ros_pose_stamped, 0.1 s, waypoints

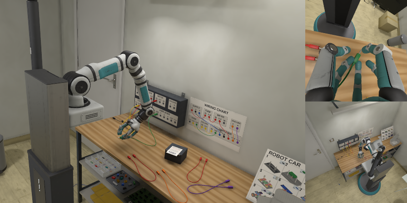R 438 52 859, -59 29 -75, 62 75 -20, 41, tips 0 -36 147, 35 -11 147, 21 30 147, -1 13 146, -8 -9 147. Base. Camera -544 -1134 1688, 68 65 -34, 71 -70 9
pose: {position: {x: 0.4383, y: 0.0523, z: 0.8593}, orientation: {x: -0.349, y: -0.869, z: -0.024, w: 0.350}}
gripper: {position: 0.0412}
thumb: {thumb_x: 0.0000, thumb_y: -0.0364, thumb_z: 0.1466}
index: {index_x: 0.0352, index_y: -0.0110, index_z: 0.1468}
middle: {middle_x: 0.0214, middle_y: 0.0295, middle_z: 0.1468}
ring: {ring_x: -0.0013, ring_y: 0.0129, ring_z: 0.1460}
little: {little_x: -0.0085, little_y: -0.0090, little_z: 0.1474}
base: {forward: 0.0000, left: 0.0000, turn_left: 0.000}

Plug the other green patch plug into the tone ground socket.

pose: {position: {x: 0.4382, y: 0.0523, z: 0.8591}, orientation: {x: -0.349, y: -0.868, z: -0.024, w: 0.351}}
gripper: {position: 0.0389}
thumb: {thumb_x: 0.0000, thumb_y: -0.0363, thumb_z: 0.1466}
index: {index_x: 0.0354, index_y: -0.0109, index_z: 0.1467}
middle: {middle_x: 0.0214, middle_y: 0.0297, middle_z: 0.1467}
ring: {ring_x: 0.0047, ring_y: -0.0081, ring_z: 0.1320}
little: {little_x: 0.0055, little_y: 0.0030, little_z: 0.1364}
base: {forward: -0.0001, left: -0.0005, turn_left: 0.000}
